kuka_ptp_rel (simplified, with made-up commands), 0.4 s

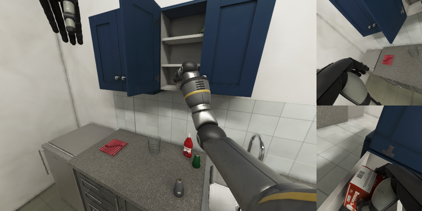R joints 72 31 -2 70 8 -71 -72, 687 -526 1476, 42 -84 -36, 89 46 -3, 49, tips 13 10 104, 18 72 106, 4 72 105, -10 70 102, -23 69 91. L joints 133 12 -71 77 -88 111 -114, 431 -23 1618, 0 0 -100, -100 0 0, 81, tips 13 10 103, 18 -89 104, 3 -89 105, -11 -90 102, -24 -88 86. Torso joints 406. Camera 122 -45 1554, 83 -46 -31, -48 -88 0

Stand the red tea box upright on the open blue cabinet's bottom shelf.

R: PTP_REL {A1 10.63, A2 1.00, A3 -1.56, A4 -24.60, A5 2.52, A6 14.70, A7 -7.64}
R: GRIP(34.3)
L: PTP_REL {A1 0.01, A2 0.02, A3 0.01, A4 0.05, A5 0.02, A6 0.01, A7 0.03}
